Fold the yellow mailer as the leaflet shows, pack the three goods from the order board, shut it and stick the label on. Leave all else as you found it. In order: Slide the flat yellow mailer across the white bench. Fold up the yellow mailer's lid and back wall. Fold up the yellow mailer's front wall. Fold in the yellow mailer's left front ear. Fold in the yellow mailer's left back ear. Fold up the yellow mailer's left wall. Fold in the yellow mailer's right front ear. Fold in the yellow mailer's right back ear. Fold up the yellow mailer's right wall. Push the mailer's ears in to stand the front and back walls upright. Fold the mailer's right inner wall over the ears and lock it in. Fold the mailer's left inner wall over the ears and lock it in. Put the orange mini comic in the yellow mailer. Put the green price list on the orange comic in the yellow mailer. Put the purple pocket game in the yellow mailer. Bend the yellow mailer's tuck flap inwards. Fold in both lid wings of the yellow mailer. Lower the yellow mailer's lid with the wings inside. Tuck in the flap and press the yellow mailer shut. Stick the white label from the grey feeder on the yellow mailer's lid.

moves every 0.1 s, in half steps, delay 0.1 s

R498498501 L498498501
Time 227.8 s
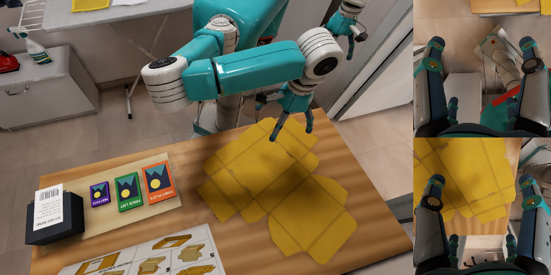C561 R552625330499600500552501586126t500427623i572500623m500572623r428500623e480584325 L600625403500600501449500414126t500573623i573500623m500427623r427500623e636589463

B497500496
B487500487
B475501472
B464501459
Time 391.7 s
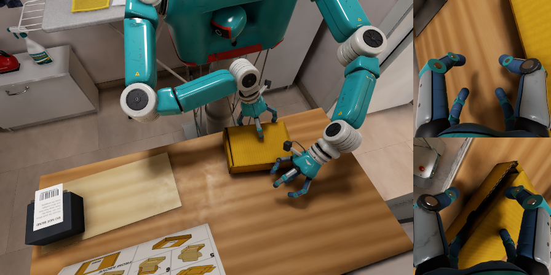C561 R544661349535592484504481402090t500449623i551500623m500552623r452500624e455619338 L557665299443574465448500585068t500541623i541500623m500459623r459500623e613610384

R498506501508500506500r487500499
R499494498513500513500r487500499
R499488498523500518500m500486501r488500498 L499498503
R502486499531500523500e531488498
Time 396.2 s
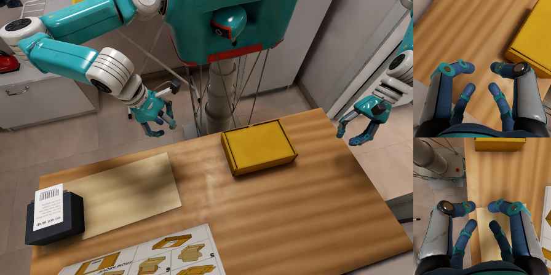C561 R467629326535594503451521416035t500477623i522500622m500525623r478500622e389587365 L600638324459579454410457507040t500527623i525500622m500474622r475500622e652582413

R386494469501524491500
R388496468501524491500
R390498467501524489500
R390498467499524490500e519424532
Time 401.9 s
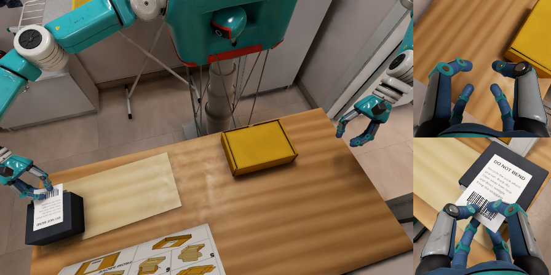C561 R380660290555574461416548473010t500484623i519500624m500508625r490500624e385601372 L600638324459579455410457507044t500529623i528500623m500471623r472500623e652582413

Rt500508496i486500493m500487491r514500492
R497502505t500509496i484500493r515500492
R497500509i484500493m500485491r515500491
R493500517t500510495i486500493m500484490r516500490
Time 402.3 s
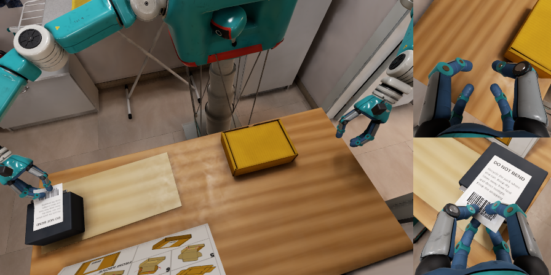C561 R380660290555573460417548473009t500485623i515500622m500507623r492500623e385601372 L600638324459579455410457507044t500529623i528500623m500471623r472500623e652582413

R487500523
R482496527504498505500
R479488518504494507500i489500494m500483489
R482486510504494507500i490500496
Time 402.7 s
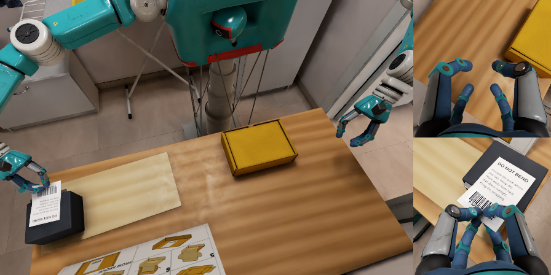C561 R378658293554574461416547472004t500490620i511500619m500507624r493500622e383599375 L600638324459579454410457507044t500529623i528500623m500471623r472500623e652582413

R491492503504496505500i492500496m500483488
R497496503t500503499i492500497m500484489
hold
hold
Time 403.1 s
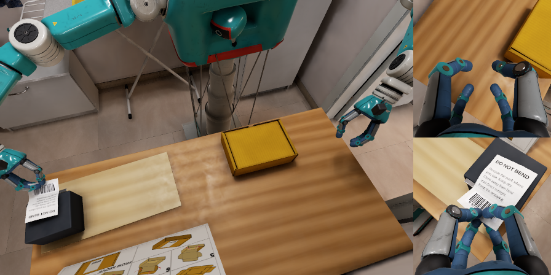C561 R376657294554576464416546471002t500491619i509500619m500507623r493500622e384598373 L600638324459579455410457507044t500529623i528500623m500471623r472500623e652582413

R501472502500502500500
R504444501
R505426503500502500500t500498501i499501499m500489493r509501495
R503426503500504500500
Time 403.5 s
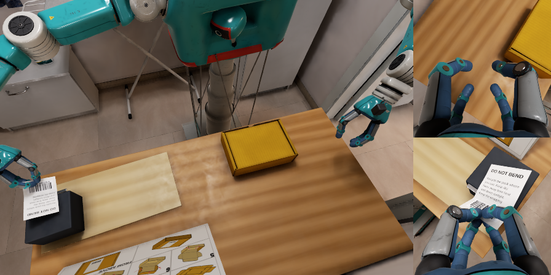C561 R376650294553576464415545472001t500492620i508500619m500506623r494500621e382594375 L600638324459579455410457507044t500529623i528500623m500471623r472500623e652582413

R503428501t500499500i498501499
R511436501
R549454496501498502500t500501500
R591478495503494503500
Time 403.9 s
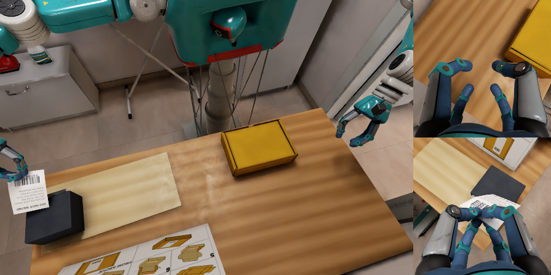C561 R378636293552577463415545474003t500490620i509500619m500506623r494500622e381584378 L600638324459579455410457507044t500529623i528500623m500471623r472500623e652582413

R613490498503492503500i498500499
R618492498503490503500
R617492503503490503500t500501499i497500499r510500494
R618492507501490502500i498500500r509500495
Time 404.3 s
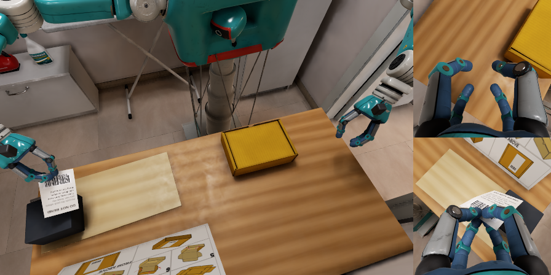C561 R402634292552579468415543469002t500491620i509500619m500506623r494500622e381577381 L600638324459579455410457507044t500529623i528500623m500471623r472500623e652582413

R620494512501490502500
R619496515501490504500i498500499e506504485
R619496515501490504500e509512476
R620494517503490503500
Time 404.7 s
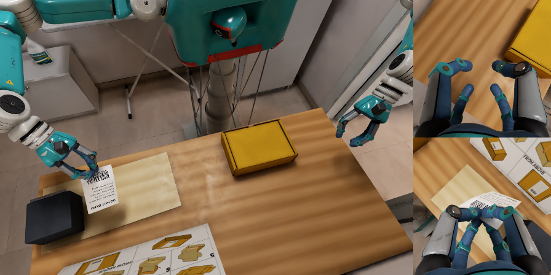C561 R428633294552580472417541463002t500491620i508500620m500506623r494500622e382576379 L600638324459579455410457507044t500529623i528500623m500471623r472500623e652582413

R620496519503490503500
R621496521501490504500
R619496521501492502500
R618498524502492499500
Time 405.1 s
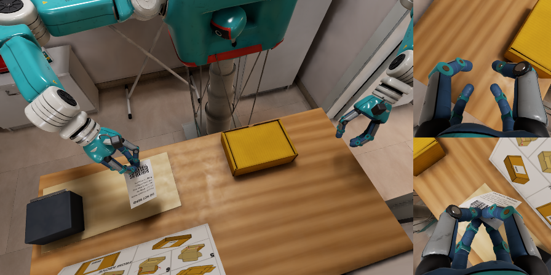C561 R455633298552582477419540458002t500491620i509500620m500506623r494500622e385582371 L600638324459579455410457507044t500529623i528500623m500471623r472500623e652582413

R616498526501494496500
R617498528497496492500
R615498529497498491500
R613500529496498489500
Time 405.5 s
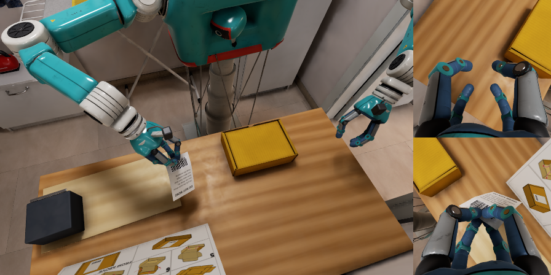C561 R481633303556580479422542454002t500491620i509500620m500506623r494500622e392590360 L600638324459579455410457506044t500529623i528500623m500471623r472500623e652582413

R613500529496498489500
R612500532497498491500
R610500533497498491500e564528453
R608500533497498491500
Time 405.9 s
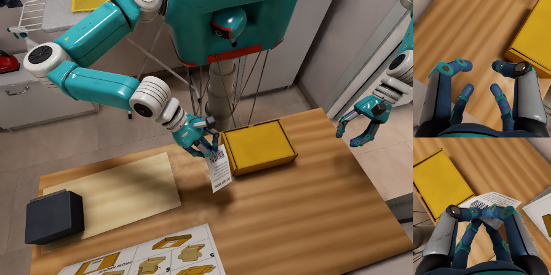C561 R505633309562575478426547452002t500491620i509500620m500506623r494500622e404598350 L600638324459579455410457506044t500529623i528500623m500471623r472500623e652582413

R606500534497498491500
R605500536497498491500
R601500536497500491500
R599502536497500491500
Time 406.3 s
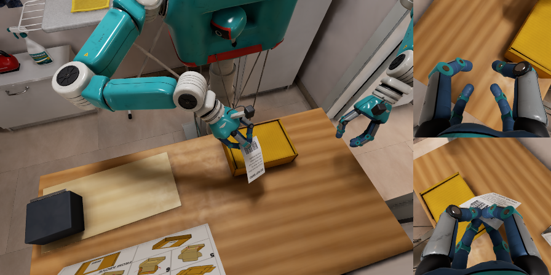C561 R529633316567570477430550450002t500491620i509500620m500506623r494500622e420604341 L600638324459579455410457506044t500529623i528500623m500471623r472500623e652582413

R595502538497498491500
R593504538497498491500
R591502539497498491500
R587502538497498492500
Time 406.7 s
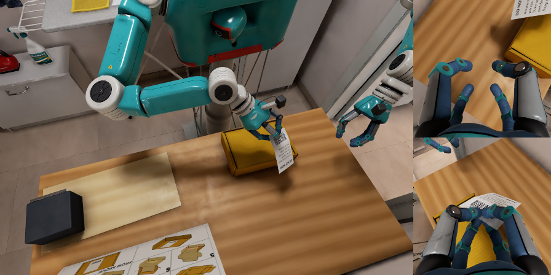C561 R550634324572565476434554448002t500491620i509500620m500506623r494500622e437611337 L600638324459579455410457506044t500529623i528500623m500471623r472500623e652582413

R581504540497498492500
R579504541497498492500t500500501
R575504542497498492500
R565504537497500492500t499500500
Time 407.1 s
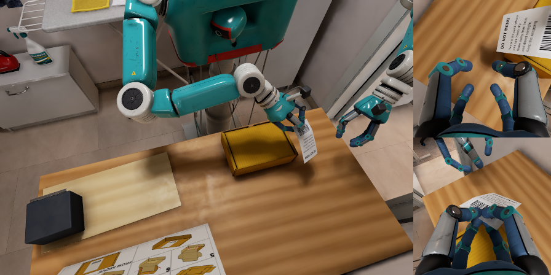C561 R568636332576561476438556446003t500490620i509500620m500506623r494500622e455617337 L600638324459579455410457506044t500529623i528500623m500471623r472500623e652582413

R540502525i497499499
Ri498499498
R499496503i498499499
Ri498499499
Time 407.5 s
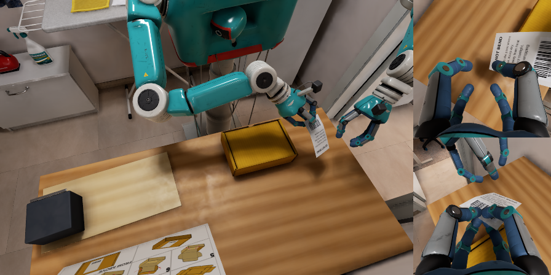C561 R575636336577559476439557445003t500490620i509500619m500506623r494500622e463619339 L600638324459579455410457507044t500529623i528500623m500471623r472500623e652582413

Ri498499499 B500500499
Ri498499499 B497500491
Ri498499499 B492500477
Rt499501500i498499499 L497496503 B486500459
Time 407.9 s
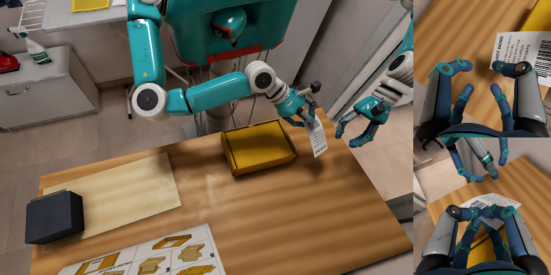C561 R574637336577559475438557446003t500490620i509500619m500506623r494500622e463619340 L599638323458579455410456508044t500529623i528500623m500471623r472500623e652582413

R496496506i498499499 L495494504 B481499446
Ri498499499 B478498435
R497498499i498499499 B477497426
Rt499501499i498499499 L499498498 B476496419
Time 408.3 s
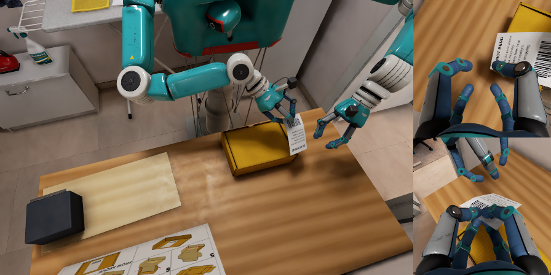C561 R558636338573559465432557455002t500490621i509500619m500506623r494500622e450619354 L581638322452579461412457520044t500529623i528500623m500471623r472500623e647582404

Rt499501499i498499499 L497498499 B477494418
Rt499501499i498499499 B480492421
Ri498499499 B486490431
Rt499501500i498498499 B491489447
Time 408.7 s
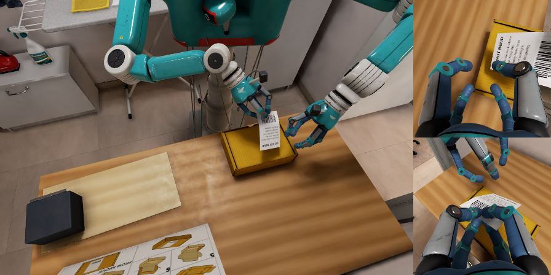C561 R540636342566559454425557466002t500491620i509500619m500506623r494500622e436619376 L561637322447579469416457533044t500529623i528500623m500471623r472500623e638582393

Rt499501500i498498499
R504498501t499501500i498498499 L504498501
Rt499501499i498498499
R504496505t499501499i498498499 L504496505
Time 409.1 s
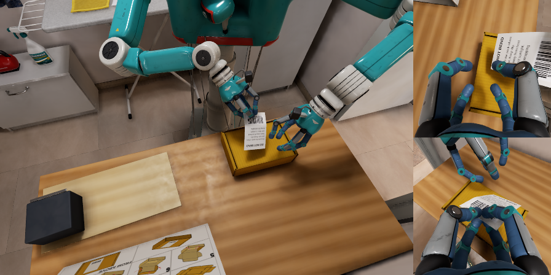C561 R533637341563559449423558472002t500491621i509500619m500506623r494500622e430619385 L552638320445579473419457539044t500529623i528500623m500471623r472500623e633582385

Rt499501499i498498499
Rt499501500i498498499
Rt499501500i498498499
Ri498498500
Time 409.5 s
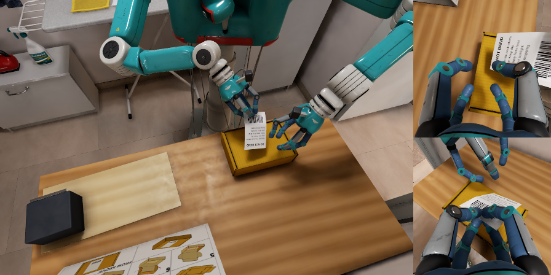C561 R533637342563559449423557472002t500491620i509500619m500506623r494500622e430619386 L551638321445579473419457539044t500529623i528500623m500471623r472500623e633582385

Rt499501499i498498499
Rt499501499i498498499
R500504500t499501499i498498499 L500500500 B500500500
R503524495i498498499 L497504499
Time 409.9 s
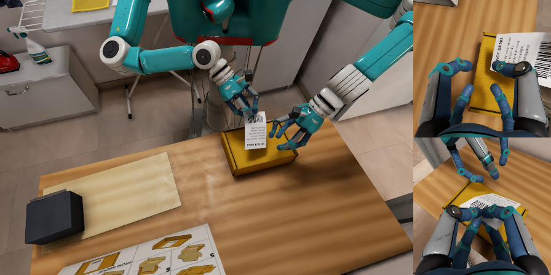C561 R533637342563559449423557472002t500491620i509500620m500506623r494500622e430619386 L551638321445579473419457539044t500529623i528500623m500471623r472500623e633582385

R504542494500498500500t499501500i498498499 L494508502
R506552492t499501500i498498499 L496512495
R505556490500498500500t499501500i498498499 L497516492
R504554499498496501500t499501499i498498499 L497512497
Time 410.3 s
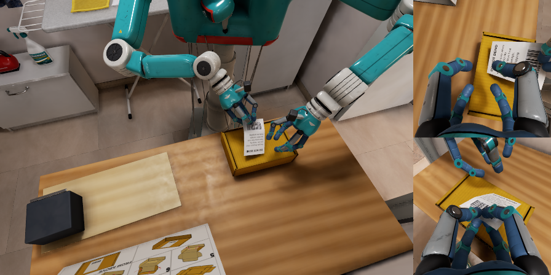C561 R533646341563559450423558472002t500491620i509500620m500506623r494500622e431623389 L550640320445579474419456540044t500529623i528500623m500471623r472500623e632583384

R501548504t499501499i498498499 L496510499
R501540502t499501499i498498499 L495512497
R501528502i498498499 L496514495500502500500
R499520504t499501500i498498499 L494512496
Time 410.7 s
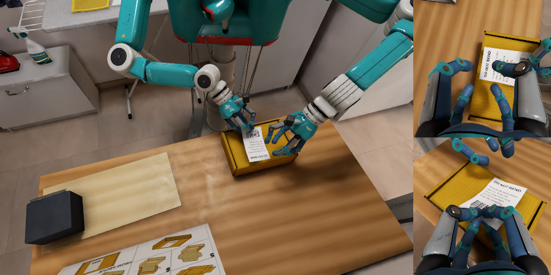C561 R534656340564559450424557470002t500491620i509500620m500506623r494500622e431628391 L549644319445579474419457540044t500529623i528500623m500471623r472500623e630585383

R497512505t499501500i498498499 L493508498
R497504503t499501500i499498499 L496504499
Rt499501499i499498499 L498500501
Rt499501499i498498499
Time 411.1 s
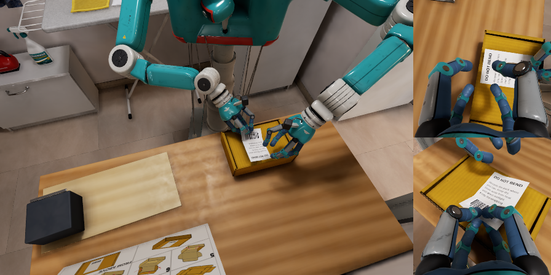C561 R534659341564559450424557469002t500491620i509500619m500506623r494500622e431630392 L549646318444579474419456540044t500529623i528500623m500471623r472500623e629587382

Rt499501499i498498499m500489494 L499496503
Ri498498500
Rt499501500i498498500
Rt499501499i498498499 L499496503
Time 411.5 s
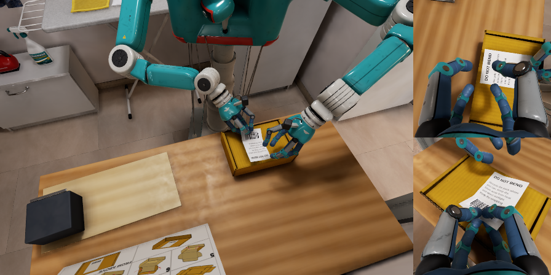C561 R534659341564559450424557469003t500491620i509500620m500506623r494500622e431630392 L549646318444579474419456540044t500529623i528500623m500471623r472500623e629587382

Rt499501500i499498499
Ri499498499
Rt499501499i499498499
Rt499501499i498498499
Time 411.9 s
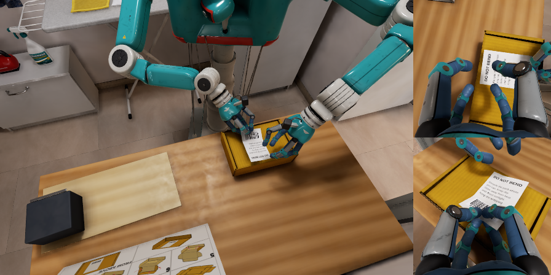C561 R534659341564559450424557469002t500491620i509500620m500506623r494500622e431630392 L548646318444579474419456540044t500529623i528500623m500471623r472500623e629587382

Rt499501499i498497499 Lt500498500i499500500m500501500r501500500
R499498504500502500500t499502499i497497499m500488493r510500494 L493500504t500490500i490500500m500509500r510500500
R500498506500504500500t499502499i497497499 L483506506t500488500i488500500m500511500r512500500
R502498506500504500500t499502499i498497499 L475512508t500488500i488500500m500511500r512500500
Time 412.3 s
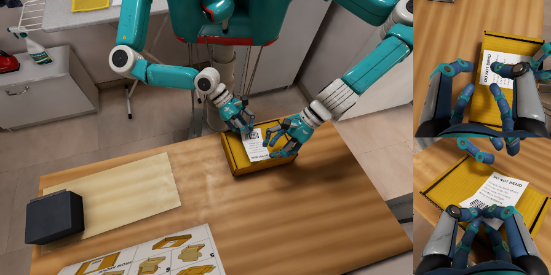C561 R534659341563559450423557470002t500491620i509500620m500506623r494500622e431630392 L547646318444579474419456540035t500523623i524500623m500475623r476500623e629587382

Rt499502499i498497499 L475516508t500495500i494500500m500505500r506500500
Rt499502500i498497499r510500495 L479518507500498500500t500496500i495500500m500505500r505500500
Rt499502500i498497499 L481520506t500498499i497500499m500502499r503500499
Rt499502499i498497499 L484522508498498501500t500494497i491500496m500508496r509500496
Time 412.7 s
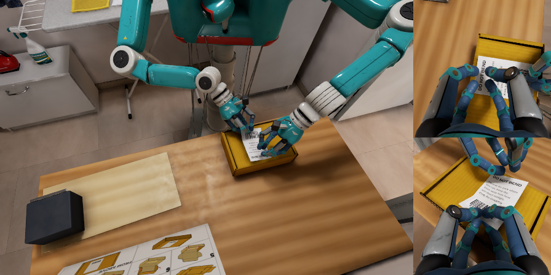C561 R534659341563559449423557471002t500491620i509500620m500506623r494500622e432631392 L542650319445579474419457539018t500515623i515500623m500483623r485500623e626589380

Rt499502499i498497499 L488524508t500499500i499500500m500503500r501500500
Rt499502499i498497499 L489522506t500501501m500501501
R499496503t499502499i498497499 L490520501
Rt499502499i498497499 L494518500
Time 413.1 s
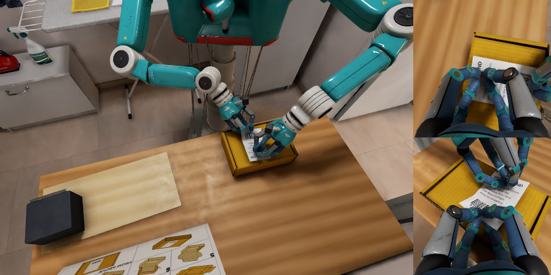C561 R534659341563559449423557471002t500491620i509500620m500506623r494500622e432631392 L540656320445579473419457539013t500513623i513500623m500486623r488500623e624591379

Rt499502499i498498499m500489494r509500495 L498518501
Rt500501500i499499500m500495498r504500498 L501514502
R502496499t500499500i501500500m500500499r500500499 Lr497500501
R502494499t500498500i502500500m500501499r498500500 Lm500497502r496500502
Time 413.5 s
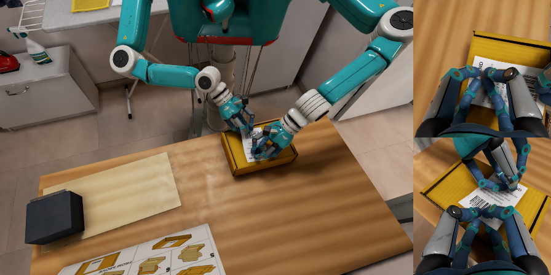C561 R534659341563559449423557471003t500491621i509500620m500507624r493500623e431631392 L539658320444578472419457539011t500514623i513500623m500489621r489500622e623593378

R502492499t500497500i504500500m500502499r497500500 Lm500496503r495500502
R502492499t500496500i505500500m500503499r496500500 Lm500495503
R502492499t500493501i506500501m500509499r489500500 Lr494500503
Rt500495502i505500503m500509500r487500501 L501508502502500499500m500494503r493500503
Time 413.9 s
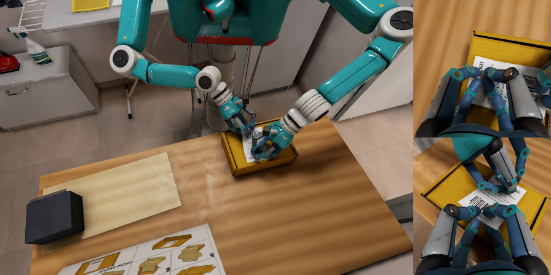C561 R534658341562559449423557471010t500487621i512500620m500511623r492500622e432631392 L539658320445578472419457539011t500514623i513500623m500490622r489500622e623593378

Ri504500503r486500501 Lm500493503
R502494506t500498502r487500502 Lm500492504r492500504
Ri502500501r488500502 Lr491500504
R498496513 Lm500491504
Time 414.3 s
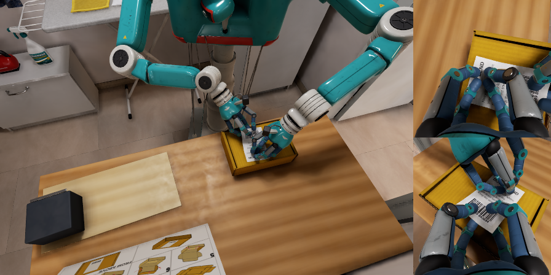C561 R534658340562559448423557471023t500482623i517500623m500519623r482500622e432630392 L539658320445579473419456539011t500514623i513500623m500489622r489500622e623593378

R495496523 Lm500490504r491500504
R491496530 Lr490500504
R486498528r501500500 Lm500489504
R479500532r505500500
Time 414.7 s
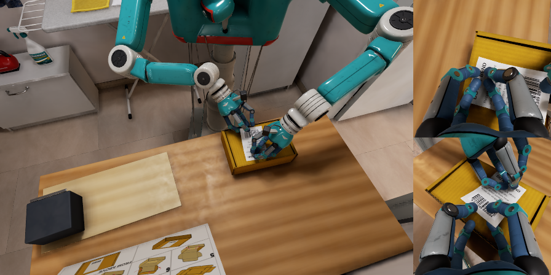C561 R532657345563559449423557471024t500482623i518500623m500519623r474500623e430632393 L539658320444578472419456539012t500514623i513500623m500489622r488500622e622593378

R470500542r506500500 Lm500489504r490500504
R474498534 Lm500488504
R486498515r503500500 Lr489500504
Lm500487504
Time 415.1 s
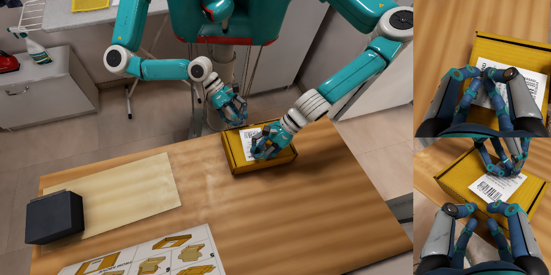C561 R527657351563559449423557471024t500481623i518500623m500519623r480500623e424634397 L539658320444578472419456539012t500514623i513500623m500488623r488500623e622593378

Lr489500504
Lm500487504r489500504
hold
R502498499 Lm500487504r489500504
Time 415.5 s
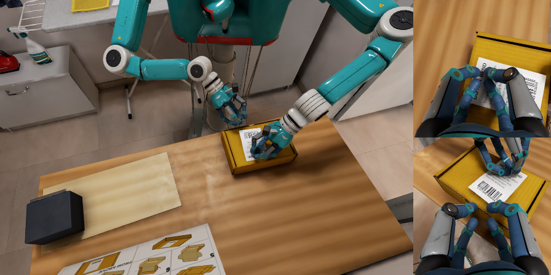C561 R527658351563559449423557471024t500481623i518500623m500519623r481500623e424634397 L539658320444578472419456539013t500514623i513500623m500488622r487500623e622593378

Lr488500504
R501498497 Lm500486505
hold
hold
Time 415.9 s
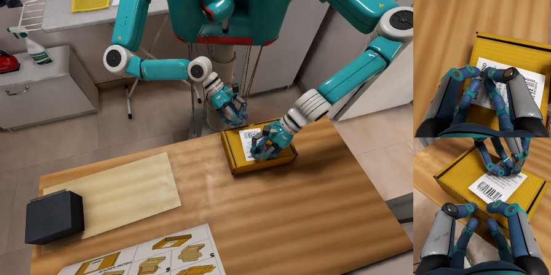C561 R527658351563559449423557471024t500481623i518500623m500519623r481500623e424634397 L539658320444578472419456539013t500514623i513500623m500487623r487500623e622593378

R472476505504488507500t500499500i502500500m500501500r499500500 L503494508502502499500
R444454510507476515500t500490500i510500500m500509500r490500500 L499478511503502497500t500504500i505500500m500482504r484500504
R430444505508470516500t500487500i513500500m500513500r487500500e428392474 L498472507514488485500t500511500i511500500m500476501r478500501
R430446498508468516500m500511500e435390482 L497474503525470473500m500482499r490500499
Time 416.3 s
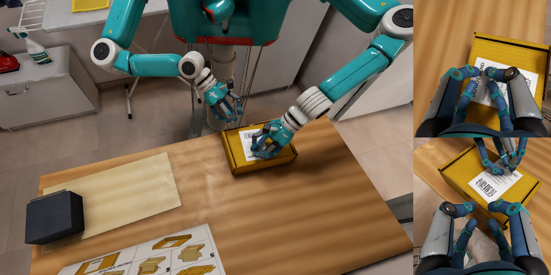C561 R520652352564565458423553465033t500476624i523500623m500523623r477500623e417626394 L539656321446580474418457538027t500516623i515500623m500475626r475500626e623592378

R429446488508468516500e446398491 L500480500529462467500i508500500m500500498r501500497
R431448483510470518500e459416497 L504490499529460467500m500509498r507500498
R432446481510470518500 L505500496529460467500r506500498e425470477
R437450481508472516500 L501510497531460466500
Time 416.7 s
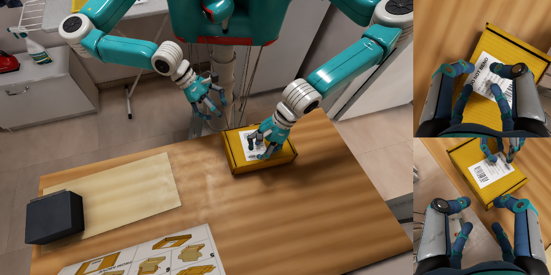C561 R504642349562575477426546451050t500468624i531500623m500531623r469500623e405605392 L540653321473595482404474506040t500524623i524500623m500471624r473500624e612583373

R460468488505482509500 L499512498531460466500m500503499
L499516498527464468500r501500500
L500520500516478480500
L499524503
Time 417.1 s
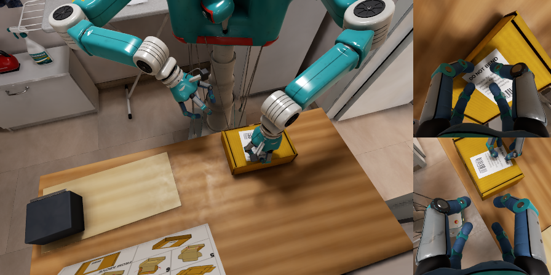C561 R497636347560579486429544444050t500468624i531500623m500532623r468500623e403598392 L540657321499600499403499476037t500525623i525500623m500475623r475500623e594582369

R501498504 L501518504
R501498504500498500500 L501506502
L501492502
R500498500500500500500 L499478509
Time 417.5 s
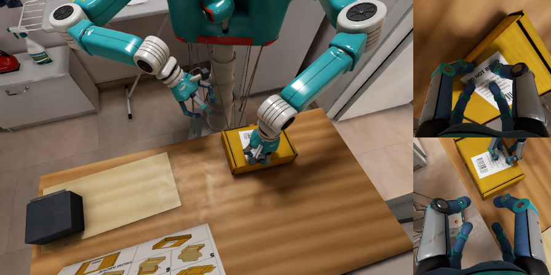C561 R497636347560579486430544444050t500468624i531500623m500532623r468500623e403598392 L540659321500600500403500475036t500524623i525500623m500475623r475500623e591584369

L492478532500500500500
L485492556
L491512537
L499524504
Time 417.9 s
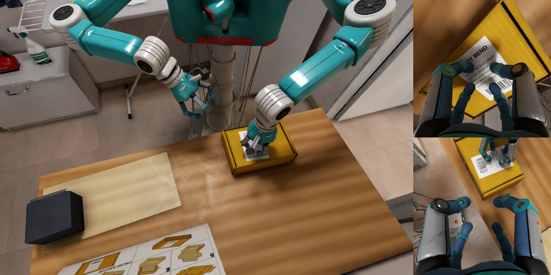C561 R497636347560579486430544444050t500468624i531500623m500532623r468500623e403598392 L538657328500600500403500475036t500525623i525500623m500475623r475500623e593580369

L503520495
L500504500
L501490504
L499476509
